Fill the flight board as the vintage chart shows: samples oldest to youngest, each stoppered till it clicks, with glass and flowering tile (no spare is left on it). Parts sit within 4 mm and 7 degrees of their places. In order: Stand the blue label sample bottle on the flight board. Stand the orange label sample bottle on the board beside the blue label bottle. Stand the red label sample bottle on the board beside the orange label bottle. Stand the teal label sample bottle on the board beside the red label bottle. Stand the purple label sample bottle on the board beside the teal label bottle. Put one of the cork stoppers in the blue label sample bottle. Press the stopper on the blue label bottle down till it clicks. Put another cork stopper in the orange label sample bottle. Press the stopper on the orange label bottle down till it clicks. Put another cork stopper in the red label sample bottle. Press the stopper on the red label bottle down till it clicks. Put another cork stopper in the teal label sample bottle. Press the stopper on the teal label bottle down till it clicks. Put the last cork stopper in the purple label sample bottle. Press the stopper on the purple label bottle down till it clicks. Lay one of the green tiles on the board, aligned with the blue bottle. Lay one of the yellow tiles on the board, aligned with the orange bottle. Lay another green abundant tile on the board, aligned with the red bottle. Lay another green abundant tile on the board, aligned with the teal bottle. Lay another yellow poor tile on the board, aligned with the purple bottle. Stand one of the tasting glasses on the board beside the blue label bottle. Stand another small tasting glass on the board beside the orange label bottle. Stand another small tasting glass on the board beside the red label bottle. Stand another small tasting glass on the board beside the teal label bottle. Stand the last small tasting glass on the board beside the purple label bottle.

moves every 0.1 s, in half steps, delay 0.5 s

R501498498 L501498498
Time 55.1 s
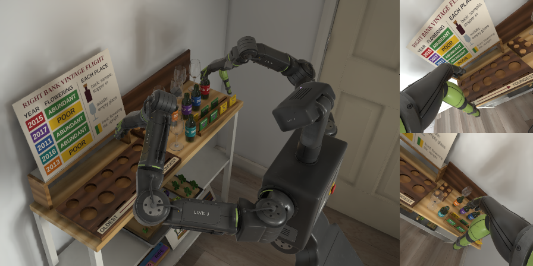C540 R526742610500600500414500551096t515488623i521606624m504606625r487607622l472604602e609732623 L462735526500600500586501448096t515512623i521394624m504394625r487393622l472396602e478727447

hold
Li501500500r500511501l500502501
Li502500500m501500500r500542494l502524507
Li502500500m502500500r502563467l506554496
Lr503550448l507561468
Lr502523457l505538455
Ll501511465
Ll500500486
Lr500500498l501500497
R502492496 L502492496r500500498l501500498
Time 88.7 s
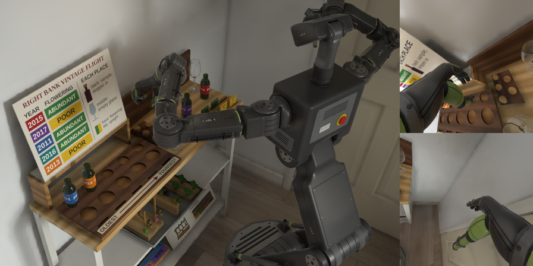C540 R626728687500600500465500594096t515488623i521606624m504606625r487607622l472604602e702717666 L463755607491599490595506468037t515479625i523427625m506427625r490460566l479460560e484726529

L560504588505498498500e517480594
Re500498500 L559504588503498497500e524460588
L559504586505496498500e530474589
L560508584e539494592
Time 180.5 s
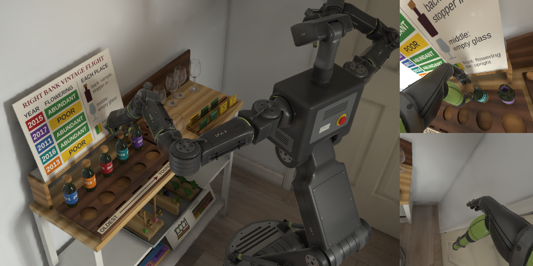C540 R626728686500600500465500593096t515488623i521606624m504606625r487607622l472604602e702717666 L439767572496599511599505486021t514471624i523436625m506434625r490457556l478458551e499724493

L503482499t500504500i500496500m500496500
L503480499496500500500
L503482499491500501500t500502500i500497500r500502503l500502502
L502488501r500501503l500501503
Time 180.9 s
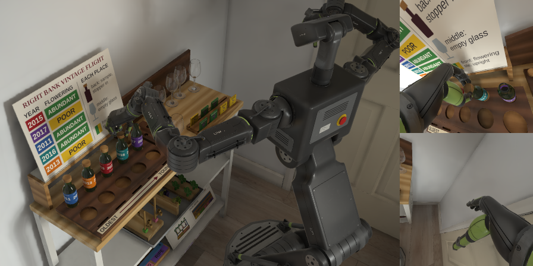C540 R626728687500600500465500594096t515488623i521606624m504606625r487607622l472604602e702717666 L439768572498600505599503486022t514471624i524435625m507434625r490457556l478458552e497724496

Lt501501500r500502506l500501504
Lr500501504l500501502
Lt501496500i500505500m500505500r500502507l501502506
Lt500492500i500510500
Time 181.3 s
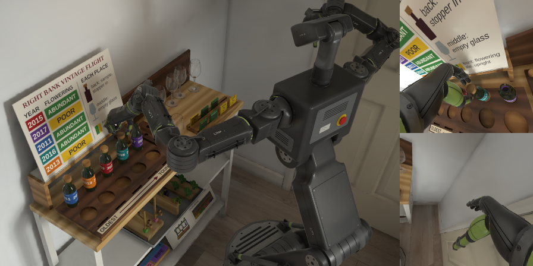C540 R626728686500600500465500594096t515488623i521606624m504606625r487607622l472604602e702717666 L439765572497600503599503486030t514475624i524431625m507430625r490457556l478458551e496723497

Lt500496500i500504500m500506500
Lt500497500i500505500m500506500
Lt500497500m500505500
hold
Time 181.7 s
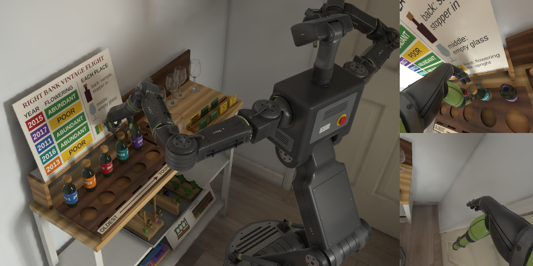C540 R626728686500600500465500593096t515488623i521606624m504606625r487607622l472604602e702717666 L439764572497600501599503486031t515476624i524430625m507430625r490459562l478460555e496723497

Lt500498500m500502499
Lt501490497i499506498m499506497r500499498l500500498
Lt500497499i500502499m500502499r500500499l500500499
L503500499t501492498i499504499m500503499r500500498l500500498
